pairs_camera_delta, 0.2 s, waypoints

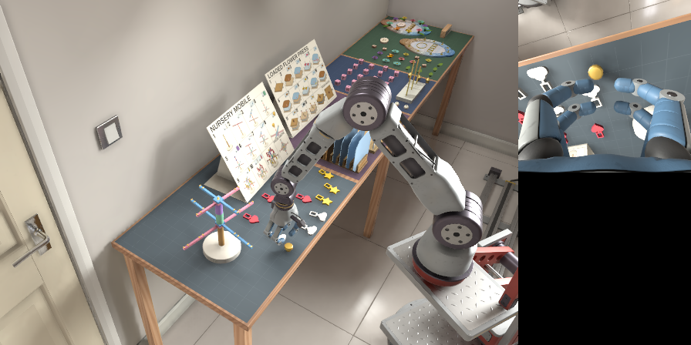R 81 217 1590, 0 76 65, -73 45 -52, 26, tips 18 -21 130, 18 21 131, -18 21 131, -18 -21 130. Base. Camera 2047, 0 -76 -64

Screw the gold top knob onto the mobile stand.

position x=+19 y=+18 z=+18 rotation rx=+0.0 ry=+1.5 rz=+1.3 grip=-1 thumb thumb_x=+0 thumb_y=+0 thumb_z=+0 index index_x=+0 index_y=+0 index_z=+0 middle middle_x=+0 middle_y=+0 middle_z=+0 ring ring_x=+0 ring_y=+0 ring_z=+0 | base forward=+0 left=+0 turn_left=+0.0
